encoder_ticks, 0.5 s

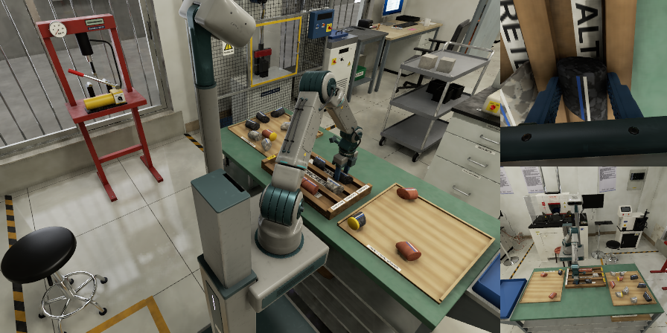R joints -31 40 -21 106 22 38 87, 544 133 50, 0 0 -100, 100 1 0, 49. Torso joints 558. Base. Camera -386 -466 886, 46 65 -60, 81 -59 -1
1697,2504,1814,3249,2297,2484,3036,49,558,0,0,2048

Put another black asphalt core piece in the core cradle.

1697,2504,1814,3249,2297,2484,3036,60,558,0,0,2048
